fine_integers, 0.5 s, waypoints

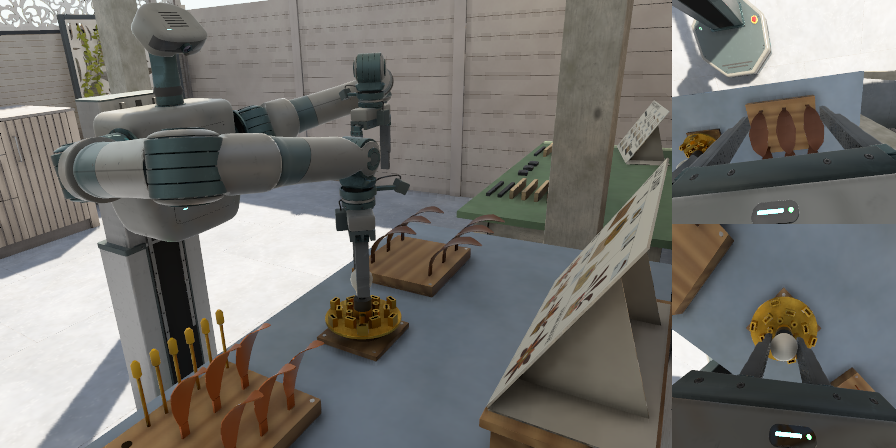R 555 -4 116, 0 0 -100, 59 -80 0, 43. L 382 353 247, 0 0 -100, -1 100 0, 128. Base. Camera 1031 -770 578, -53 77 -34, 83 55 -5
55531,-401,11631,29834,9826,14,4340,38159,35344,24730,-139,31410,-31,12800,0,0,0

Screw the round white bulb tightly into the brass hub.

55539,-424,11517,30258,-8662,-5,3776,38172,35337,24704,-141,31406,-18,12800,-16,1,1
